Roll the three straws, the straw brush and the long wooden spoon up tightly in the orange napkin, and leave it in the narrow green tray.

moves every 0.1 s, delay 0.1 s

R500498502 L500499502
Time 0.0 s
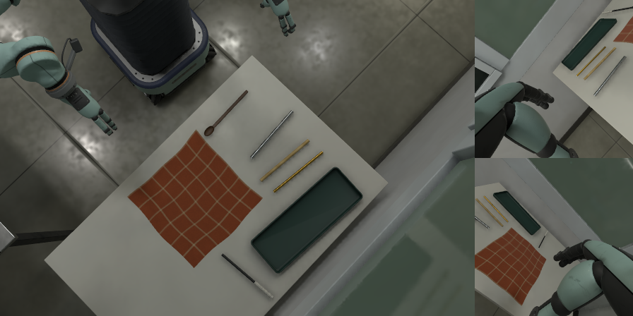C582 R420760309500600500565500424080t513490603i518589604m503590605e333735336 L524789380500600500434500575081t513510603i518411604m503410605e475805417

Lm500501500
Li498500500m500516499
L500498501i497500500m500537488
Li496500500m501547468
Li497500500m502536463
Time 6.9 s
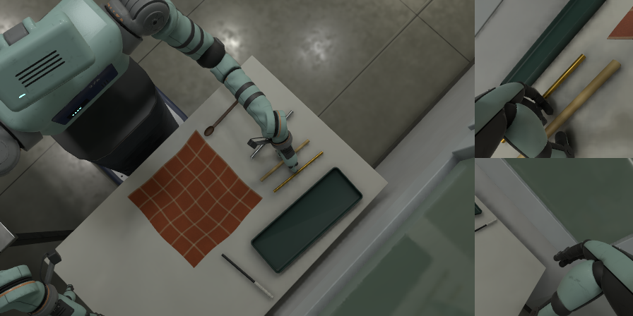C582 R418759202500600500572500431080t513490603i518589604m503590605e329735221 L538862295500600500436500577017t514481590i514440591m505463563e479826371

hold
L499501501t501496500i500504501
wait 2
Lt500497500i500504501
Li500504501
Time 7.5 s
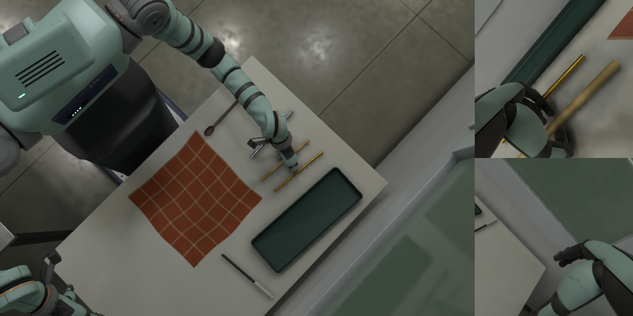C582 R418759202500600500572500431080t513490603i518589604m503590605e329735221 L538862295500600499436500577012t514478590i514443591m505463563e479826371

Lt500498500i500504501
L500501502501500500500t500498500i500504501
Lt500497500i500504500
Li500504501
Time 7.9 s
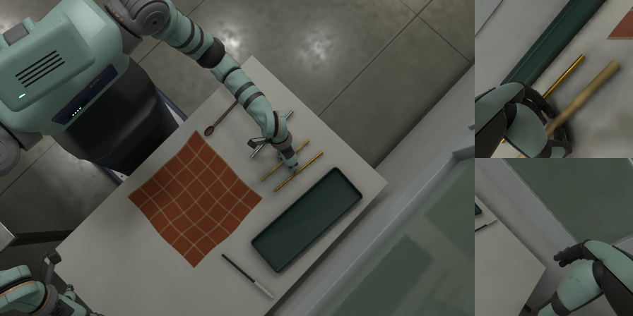C582 R418759202500600500572500431080t513490603i518589604m503590605e329735221 L538862295500600500436500577007t514475590i515448591m505463563e479826371

Lt500497500i500504501
Lt500497500i500504501
Lt500501500i500500501
Lt500499499i500501499m500500498
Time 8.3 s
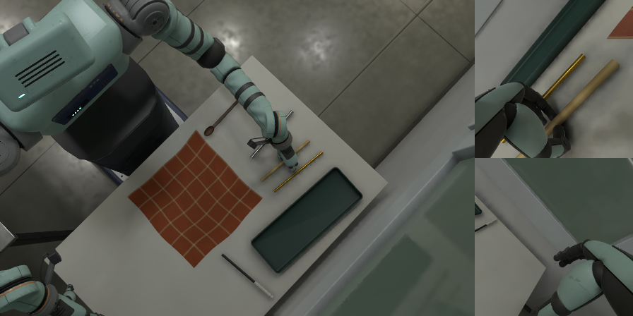C582 R418759202500600500572500431080t513490603i518589604m503590605e329735221 L538862295500600500436500577003t514473590i515452591m505463563e479826371

Lt501498498i501502498m500500497
Lt501496499i501503499
Lm500500497
Li500503500m500500497
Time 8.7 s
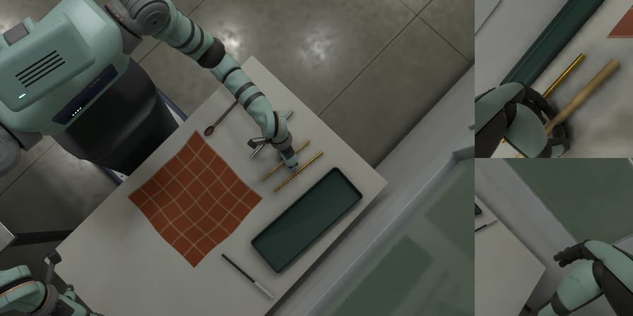C582 R418759202500600500572500431080t513490603i518589604m503590605e329735221 L538862295500600500436500577002t515473589i516452590m505463560e479826371

hold
Lm500500497
hold
hold
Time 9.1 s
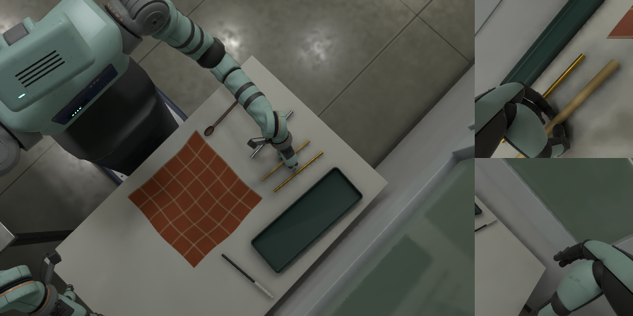C582 R418759202500600500572500431080t513490603i518589604m503590605e329735221 L538862295500600500436500577002t515472590i516452591m505463556e479826371

Lm500499498
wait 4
L499495501
L499484501
L500475501
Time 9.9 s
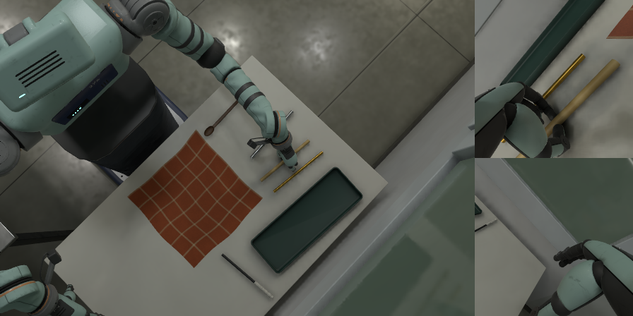C582 R418759202500600500572500431080t513490603i518589604m503590605e329735221 L538861295500600500436500577003t515472590i515452591m505462554e479825371

L500471501
L496471498t500496499i501504499
L490474494500499500500
L479480488
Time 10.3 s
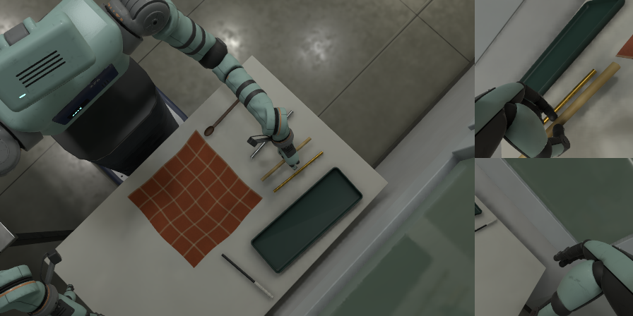C582 R418759202500600500572500431080t513490603i518589604m503590605e329735221 L538850294500600500436500577002t515472590i516452591m505462554e481825370

L467488480500498500500t500496498i500505498
L460493475
L457494473500498500500e485505482
L456495473500497500500e491502485
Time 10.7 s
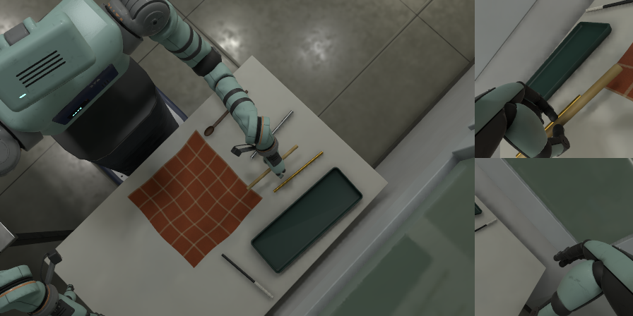C582 R418759202500600500572500431080t513490603i518589604m503590605e329735221 L522844284500600500433500575002t515472591i515453592m505462554e474827362

L457495473e498498487
L457495473500498501500e505494487
L457495473500498501500e508492485
L457495473499498500500e509491481
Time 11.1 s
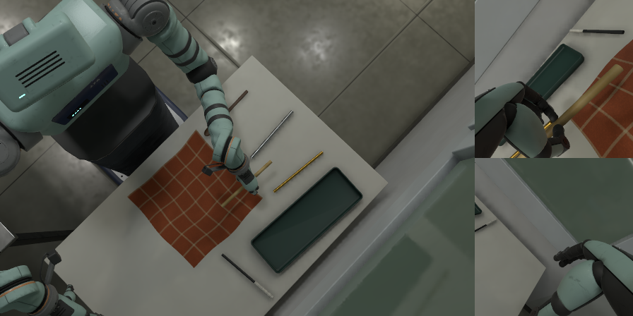C582 R418759202500600500572500431080t513490603i518589604m503590605e329735221 L505843273501600501431500572002t514472591i515453592m505462554e474826357

L457495473499498500500e508490477
L459501475500498501500e508488476
L463511477e510487478
L471517482e510487483
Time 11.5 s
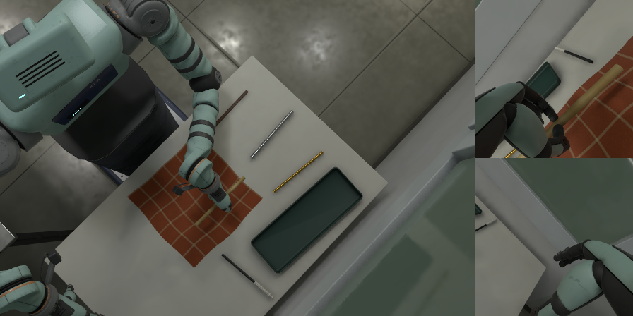C582 R418759202500600500572500431080t513490603i518589604m503590605e329735221 L486842261501600500428500570002t514472591i515453592m505462554e477822348

L481519489e506492489
L490513495e501496495
L496505499e500499498
hold
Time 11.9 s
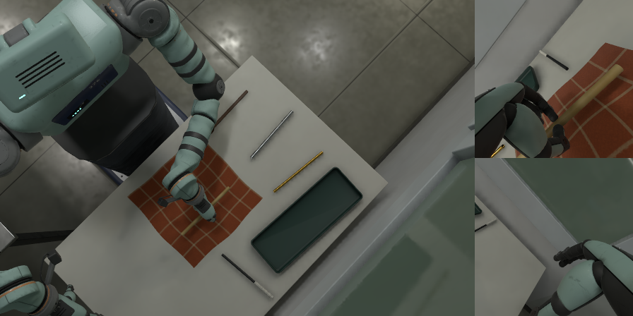C582 R418760202500600500572500431080t513490603i518589604m503590605e329735221 L477850254501600501428500570002t514472591i515453592m505462554e479819342

hold
hold
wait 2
L500497502
hold
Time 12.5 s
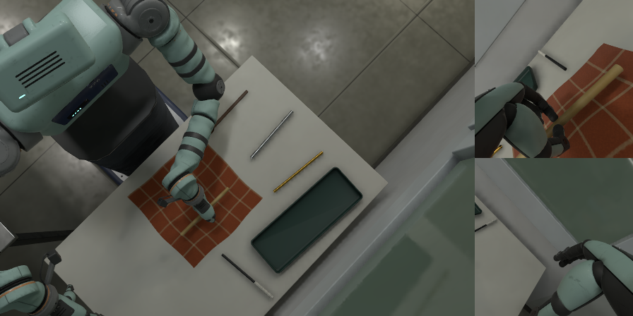C582 R418759202500600500572500431080t513490603i518589604m503590605e329735221 L477851254500600500428500570002t514472591i515453592m505462554e479819343

L500498502500499500500
hold
L500498501
L500500501
